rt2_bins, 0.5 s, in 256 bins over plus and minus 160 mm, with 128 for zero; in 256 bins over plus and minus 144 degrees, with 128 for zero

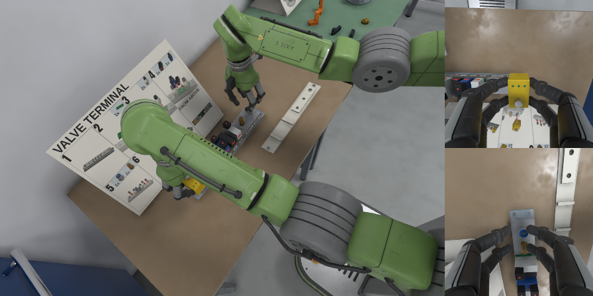R 565 -34 89, 0 0 -100, -100 4 0, 24, tips 18 -20 146, 18 20 147, -18 20 147, -18 -20 147. L 512 264 133, 0 0 -100, -1 100 0, 27, tips 19 21 145, 18 -22 145, -18 -22 146, -18 22 146. Base. Camera 228 330 699, 42 -28 -86, -77 -61 -18

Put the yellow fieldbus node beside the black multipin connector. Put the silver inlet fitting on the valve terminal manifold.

0 131 132 128 128 128 179 205 128 128 128 128 128 128 128 128 128 128 128 128 128 128 128 128 128 128 230 128 128 128 128 128 128 128 128 128 128 128 128 128 128 128
